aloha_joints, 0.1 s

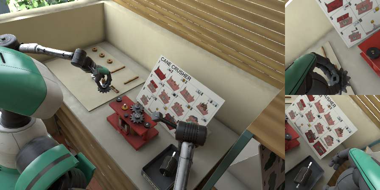R joints 127 97 -84 120 95 -83 15, 430 -376 258, -1 0 -100, 98 18 -1, 44, tips 15 17 124, 23 76 126, 6 77 126, -10 40 66, -21 39 59. L joints 114 59 -95 123 67 -72 63, 513 146 145, -1 -2 -100, -99 11 0, 17, tips 15 -32 124, 24 -65 125, 6 -62 124, -10 -43 56, -22 -42 51. Torso joints 179. Base. Camera 9 -489 846, 59 44 -68, 66 -74 9
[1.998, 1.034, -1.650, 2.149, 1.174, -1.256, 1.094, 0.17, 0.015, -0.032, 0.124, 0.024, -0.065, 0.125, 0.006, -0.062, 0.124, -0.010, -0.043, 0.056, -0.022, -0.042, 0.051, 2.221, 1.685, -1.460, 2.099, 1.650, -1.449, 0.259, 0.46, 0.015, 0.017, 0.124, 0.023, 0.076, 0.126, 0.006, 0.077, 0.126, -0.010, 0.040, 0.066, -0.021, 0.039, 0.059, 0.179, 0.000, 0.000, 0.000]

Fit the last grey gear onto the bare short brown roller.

[2.009, 0.884, -1.612, 2.121, 1.189, -1.307, 1.161, 0.02, 0.015, -0.050, 0.118, 0.022, -0.056, 0.122, 0.006, -0.052, 0.120, -0.010, -0.043, 0.056, -0.022, -0.042, 0.052, 2.218, 1.688, -1.465, 2.100, 1.649, -1.443, 0.258, 0.46, 0.015, 0.016, 0.124, 0.023, 0.076, 0.126, 0.006, 0.077, 0.126, -0.010, 0.040, 0.066, -0.021, 0.039, 0.059, 0.181, 0.000, 0.000, 0.000]
